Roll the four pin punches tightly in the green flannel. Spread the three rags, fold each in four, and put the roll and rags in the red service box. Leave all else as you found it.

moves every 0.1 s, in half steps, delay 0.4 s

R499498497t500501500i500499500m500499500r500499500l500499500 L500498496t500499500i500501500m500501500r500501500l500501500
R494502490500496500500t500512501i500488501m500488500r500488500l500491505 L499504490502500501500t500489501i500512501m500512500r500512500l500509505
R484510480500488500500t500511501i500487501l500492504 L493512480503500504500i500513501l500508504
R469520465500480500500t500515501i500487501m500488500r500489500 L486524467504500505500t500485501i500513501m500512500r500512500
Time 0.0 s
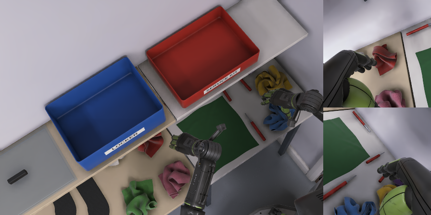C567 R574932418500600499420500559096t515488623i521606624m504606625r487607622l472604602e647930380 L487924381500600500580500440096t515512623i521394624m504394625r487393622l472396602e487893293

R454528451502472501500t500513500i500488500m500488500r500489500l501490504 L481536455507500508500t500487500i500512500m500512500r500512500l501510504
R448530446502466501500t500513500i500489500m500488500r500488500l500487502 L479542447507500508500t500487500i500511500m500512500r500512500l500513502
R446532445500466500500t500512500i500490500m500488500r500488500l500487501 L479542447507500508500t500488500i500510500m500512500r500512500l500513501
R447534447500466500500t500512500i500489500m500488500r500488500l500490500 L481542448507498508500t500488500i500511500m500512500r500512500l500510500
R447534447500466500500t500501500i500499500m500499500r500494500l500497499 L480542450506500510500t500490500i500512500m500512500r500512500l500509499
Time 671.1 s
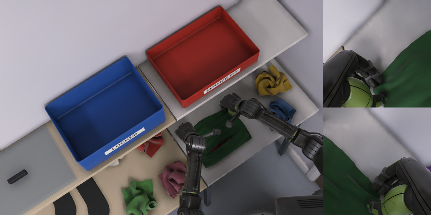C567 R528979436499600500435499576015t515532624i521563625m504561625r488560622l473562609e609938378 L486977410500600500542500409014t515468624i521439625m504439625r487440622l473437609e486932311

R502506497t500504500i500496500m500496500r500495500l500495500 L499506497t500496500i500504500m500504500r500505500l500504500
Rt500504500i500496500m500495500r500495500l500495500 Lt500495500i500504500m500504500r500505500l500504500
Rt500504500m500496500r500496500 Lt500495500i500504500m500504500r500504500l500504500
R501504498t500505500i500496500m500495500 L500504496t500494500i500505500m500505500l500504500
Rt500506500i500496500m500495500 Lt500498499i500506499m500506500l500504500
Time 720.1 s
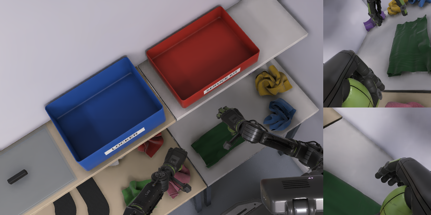C567 R524958413493599511444487581075t515501625i521592626m504592626r487592622l472593608e607950375 L479960378512597523456526414000t521456580i518452624m506457574r490460566l478461560e437874292

R480530495493502496500e483498502
R487530495495502497500e495492513
R494528499497502498500e505490519
R497526498e506496510
R500520500498500499500
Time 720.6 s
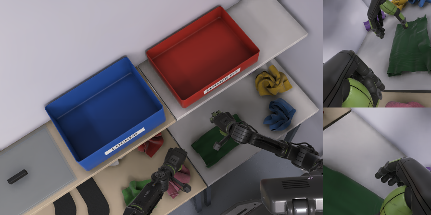C567 R518965411497600504445495583075t515501625i521592626m504592626r487592622l472593608e600951373 L479960378512597523456526414000t521456580i518452624m506457574r490460566l478461560e437874292

R503514499 L503496499
R503506499
hold
hold
hold
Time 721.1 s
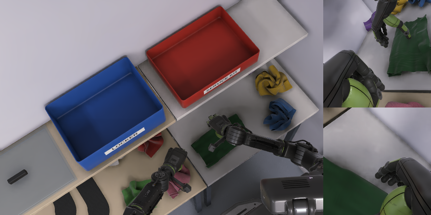C567 R514974410500600500446500584075t515501625i521592626m504592626r487592622l472593608e600950376 L479960378512597523456526414000t521456580i518452624m506457574r490460566l478461560e437874292

hold
R501500498
R501504498
R503506499
R502506501
R502508501
R501508498
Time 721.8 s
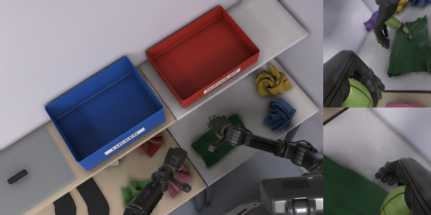C567 R514975410500600500446500584075t515501625i521592626m504592626r487592622l472593608e600950375 L479960378512597523456526414000t521456580i518452624m506457574r490460566l478461560e437873292

R503506499
R503506499 L503498499
R502506501
R500506500
R503498499
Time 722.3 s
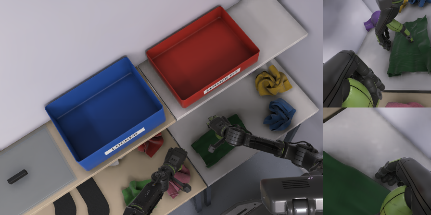C567 R514978410500600500446500584075t515501625i521592626m504592626r487592622l472593608e600950375 L479960378512597523456526414000t521456580i518452624m506457574r490460566l478461560e437873292

hold
Rt500501500
hold
hold
hold
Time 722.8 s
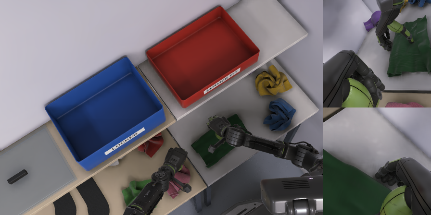C567 R514979410500600500446500584076t515501625i521592626m504592626r487592622l472593608e600950374 L479960378512597523456526414000t521456580i518452624m506457574r490460566l478461560e437874293

R500494500497500498500t500504500i500496500m500495500r500495500l500495501
R499492502495500497500
R499490502495500497500t500504500r500495500l500495501
R500492500494498499500t500504500i500496500m500496500r500496500
R502492501t500504500i500496500
R502496501498500499500t500502500i500499500m500499500r500496500l500497500
R503498499t500512500i500495500m500496500r500495500l500496500
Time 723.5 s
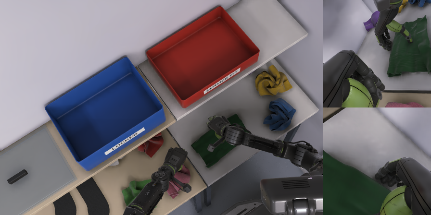C567 R514978410501600498446502584069t515504625i521589626m504589626r487589622l473589609e599950375 L479960378512597523456526414000t521456580i518452624m506457574r490460566l478461560e437874293

Rt500504500i500498500m500498500r500499500l500501500
Rt501512499i500493499m500495499r500502500l500502500
Rt500495500i500501500m500501500
hold
Rt499492500
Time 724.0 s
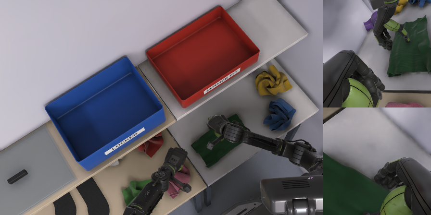C567 R514977411503600495446506584060t515510625i521585626m504585626r487583622l472584609e598949376 L479960378512597523456526414000t521456580i518452624m506457574r490460566l478461560e437874292

Rt500497500m500501500
hold
R503500499503500502500
R503502499505500503500
R503504499507502504500
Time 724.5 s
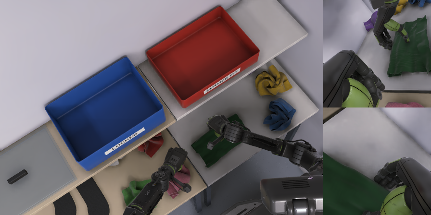C567 R514977410503600495446506584057t515511625i521583626m504583626r487585622l472586609e598949376 L479960378512597523456526414000t521456580i518452624m506457574r490460566l478461560e437874292

R503504499507502504500
R503504499
hold
hold
hold
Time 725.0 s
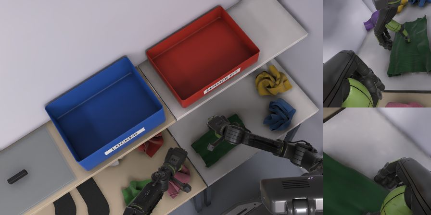C567 R514978411501600498446502584059t515510625i521583626m504584625r487585622l472586609e599950375 L479960378512597523456526414000t521456580i518452624m506457574r490460566l478461560e437874292

Rt500505500i500495500m500495500r500495500l500495500
hold
Rm500495500r500495500l500496500
Rt500504500i500495500m500495500r500495500l500496500
Rt500504500i500495500m500495500r500495500l500496500
R503500499i500494500m500494500r500495500l500496500
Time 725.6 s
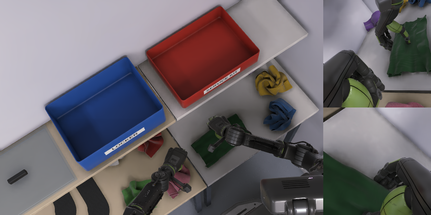C567 R514979411500600500446500584058t515510625i521583626m504583626r487584622l472585609e600950374 L479960378512597523456526414000t521456580i518452624m506457574r490460566l478461560e437874292

Rt500500499i500494500m500494500r500495500l500496500
Ri500493499m500494499r500495500l500496500
Ri500493499m500493499r500494500l500496500
Rt500502500i500493499m500494499r500494500l500495500
R501500498m500494500r500494500l500495500
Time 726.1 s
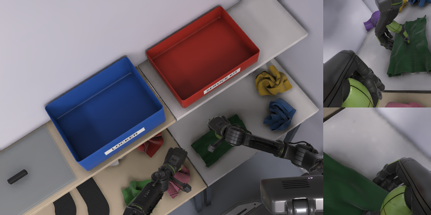C567 R514978411500600500446500584051t515511625i521577626m504577626r487577622l472577609e600950374 L479960378512597523456526414000t521456580i518452624m506457574r490460566l478461560e437874292

Rm500494500r500494500l500495500
Rt499504501i500495500m500494500r500494499l500495500
R504502497t499504500i500495500m500493499r500493499l500495500
Rt499504500i500494500m500493499r500493499l500495500
R504500497t499503500i500493500m500493499l500494500
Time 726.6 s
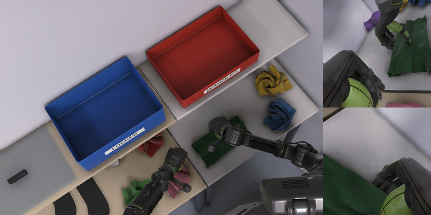C567 R514979411500600500446500584050t516506624i521572625m504572626r487571622l472571609e600950374 L479960378512597523456526414000t521456580i518452624m506457574r490460566l478461560e437874292

Ri500493499m500493499r501494500l500494500
Ri500492499m500493499r501494499l500494500
Rt499504500i500491499m501496499r501493499l501494500
Ri500497499m501498499l500499500
Rt499516500i500492497m501495498r500497499l500502500
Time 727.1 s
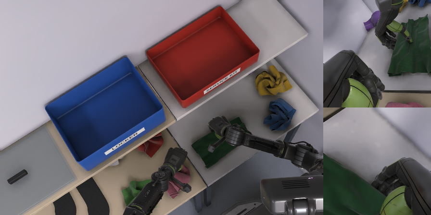C567 R514978411500600500446500584050t516502624i521567626m503567626r487565622l472562609e600950374 L479960378512597523456526414000t521456580i518452624m506457574r490460566l478461560e437874292

Rt500526499i500487496m500493497r500495498
Rt500533497i499484495m500491497
hold
hold
Rt500533497i500484495
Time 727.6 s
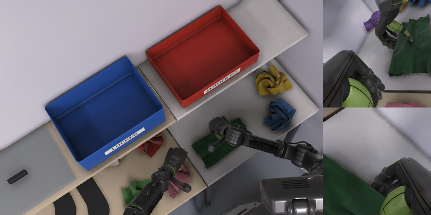C567 R514979411500600500446500584049t517501624i521565626m504565626r487563622l472558609e600950374 L479960378512597523456526414000t521456580i518452624m506457574r490460566l478461560e437874292

hold
hold
hold
hold
hold
R503498499
hold
R501500498
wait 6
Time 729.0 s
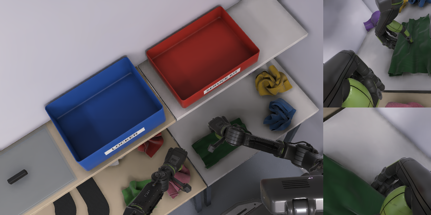C567 R514978411500600500446500584049t517501624i521565626m504565626r487563622l472559609e600950374 L479960378512597523456526414000t521456580i518452624m506457574r490460566l478461560e437874293

R503498499
R503496499
R503494499
R501490498
hold
R500490500
Ri499484495
R503498499i499484495m501491497r501496499l501499500
Rt500529497
Rt500524497i500487497m500491498l500495500
Rt500520497i500487497m500490498r500499500l500493500
